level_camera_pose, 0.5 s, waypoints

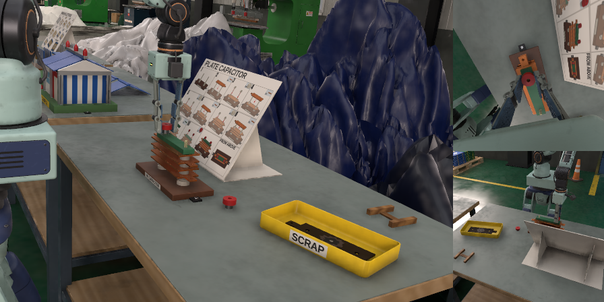R -127 320 1260, 0 100 1, 89 -1 46, 29. Base. Camera 457, 3 29 96, 100 -9 0
R468580565500600501589499546029 B500500500

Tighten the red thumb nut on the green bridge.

R468580565501600500599499485000
